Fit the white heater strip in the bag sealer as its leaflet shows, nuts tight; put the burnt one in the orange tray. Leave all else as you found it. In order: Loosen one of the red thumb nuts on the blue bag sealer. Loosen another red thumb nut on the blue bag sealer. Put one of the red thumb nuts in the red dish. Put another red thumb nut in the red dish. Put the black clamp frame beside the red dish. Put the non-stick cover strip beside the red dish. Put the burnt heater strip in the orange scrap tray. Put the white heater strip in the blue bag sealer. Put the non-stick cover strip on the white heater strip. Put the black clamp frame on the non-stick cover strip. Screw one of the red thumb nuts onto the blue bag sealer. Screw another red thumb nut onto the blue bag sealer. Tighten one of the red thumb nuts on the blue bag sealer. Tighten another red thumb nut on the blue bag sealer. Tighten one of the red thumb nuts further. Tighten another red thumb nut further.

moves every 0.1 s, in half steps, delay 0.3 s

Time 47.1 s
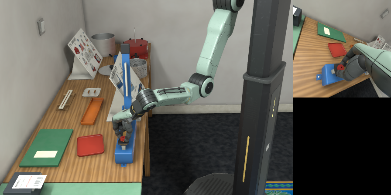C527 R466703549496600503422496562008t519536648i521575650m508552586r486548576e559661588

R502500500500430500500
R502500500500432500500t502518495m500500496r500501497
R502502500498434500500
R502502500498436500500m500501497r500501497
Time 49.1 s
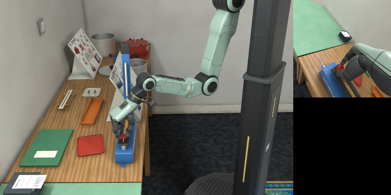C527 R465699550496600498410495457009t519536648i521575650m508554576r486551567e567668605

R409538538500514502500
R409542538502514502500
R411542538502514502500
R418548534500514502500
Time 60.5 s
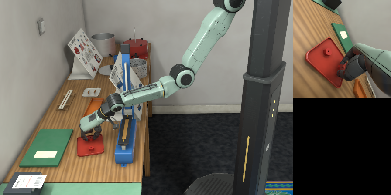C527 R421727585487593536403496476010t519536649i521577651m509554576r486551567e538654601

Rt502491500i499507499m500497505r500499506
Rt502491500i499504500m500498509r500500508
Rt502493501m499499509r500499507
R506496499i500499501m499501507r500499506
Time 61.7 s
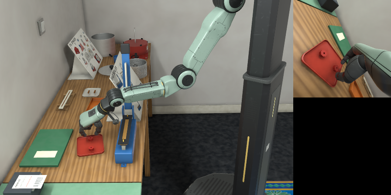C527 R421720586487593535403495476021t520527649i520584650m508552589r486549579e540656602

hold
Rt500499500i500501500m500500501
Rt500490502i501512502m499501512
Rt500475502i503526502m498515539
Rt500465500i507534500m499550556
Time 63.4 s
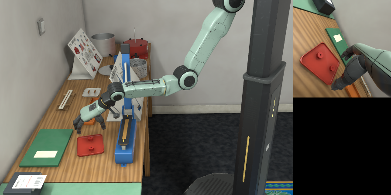C527 R424712585488593533403495477098t519496649i530614650m508613650r486549579e543657602

R602464478474516495500t500511500i500490500m500495500
R606466477475516493500t500510500i500496500m500495500
R608476479475516493500t500503500i500497500m500497500
R605490483477516494500t500503500i500498500
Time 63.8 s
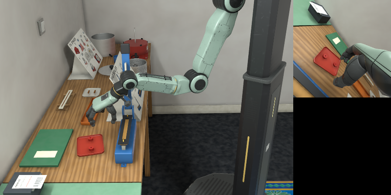C527 R442701581491598519401494487072t519509649i530601650m508599650r486549579e555664605

R575510490485512495500t501503500i500496500m500498500
R538524495494508497500t500499500i500499500m500499500
R513522496498504498500t500502500i500499500m500499500
Rt500499500i500501500m500501500
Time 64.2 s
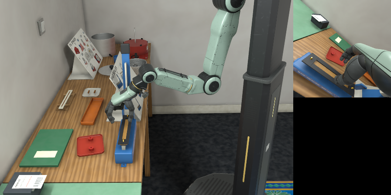C527 R464696577495600501400495499062t519515649i530596650m508596650r486549579e572669610

Rt500501500
hold
R504502499
R502512498
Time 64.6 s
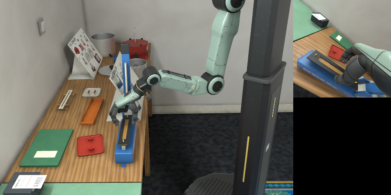C527 R466700576496600500400496502060t519516649i530595650m508596650r486549579e577670612

R503522496500500498500m500499500
R503528496
R503532496
R502528498
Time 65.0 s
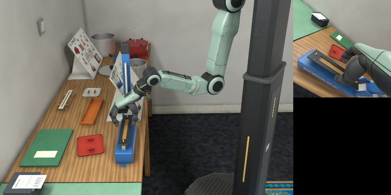C527 R467701576496600500400496502060t519517649i530595650m508596650r486549579e577670612

R502516498
R502508500
hold
hold
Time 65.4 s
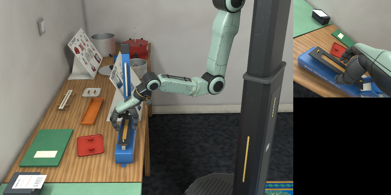C527 R467707576497600500400497502060t519517649i530595650m508595650r486549579e578670612

hold
Rt500503500i500497500m500497500
Rt500506500i500493500m500493500
Rt500510500i500490500m500491500
Rt500511500i500489500m500489500
Rt500511500i500489500m500489500
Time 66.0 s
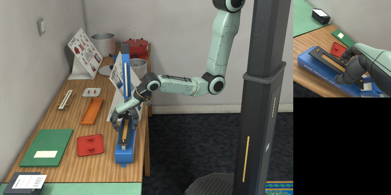C527 R467707576497600500400497502057t519518649i530594650m508594650r486549579e578670612

Rt500503499i500498499m500499499
Rt501513497i499494498m500496497r500500498
Rt502523494i499490497m500491496r500500496
R504500499t502525494i499488497m499489496
R502494498t502526494i499485497m499487497r500500497
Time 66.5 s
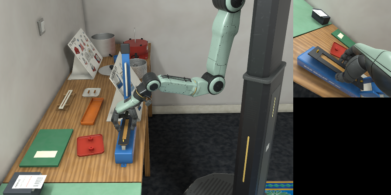C527 R467707576497600500400497502044t519523649i531587650m508587650r486549579e578670612

R502486498t502525494r500500497
R502478498m500487496r500500497
R502478498r500501497
R502484498r500501497
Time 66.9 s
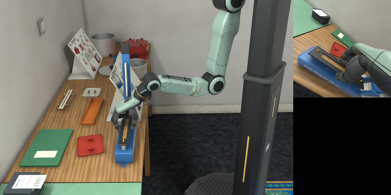C527 R467707576497600500400497502042t520526649i531587650m508587649r486549575e578670612

R502490498
R502496498i498486497r500501497
hold
hold
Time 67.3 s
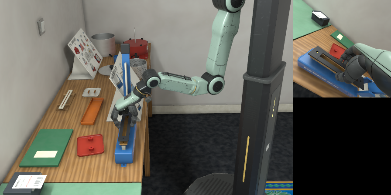C527 R467702576497600500400497502042t520525649i531586650m508586650r486550572e577670612

R491490496r500501498
R476482496
R445486492500496500500
R417496489500494500500
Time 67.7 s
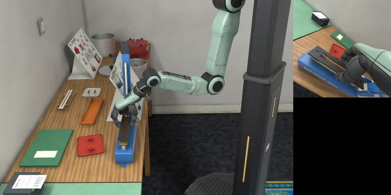C527 R467702576497600500400497502042t520525649i531586650m508586650r486550569e577670612

R401506488500492500500
R398518489500490500500
R404530490500488502500
R411538496500488502500
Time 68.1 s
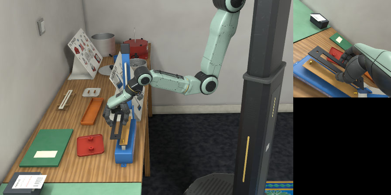C527 R455699575497600500400497499042t520525649i531586650m508586650r486551567e566668608

R419538499500490502500
R424534502500490502500
R433532502499490504500
R443530502499494504500
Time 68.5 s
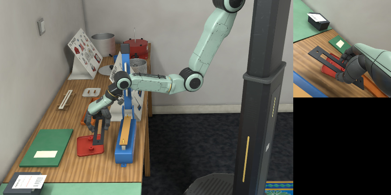C527 R433706573499600500400499491042t520525649i531586650m508586650r486551567e547660604

R453530501500496502500
R457530502500496502500
R471530501500494502500
R490528500500494502500
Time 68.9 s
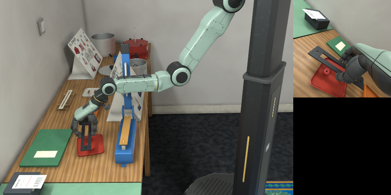C527 R416714573499600500401499484042t520525649i531586650m508586650r486551567e530649603

R502518500
hold
hold
hold
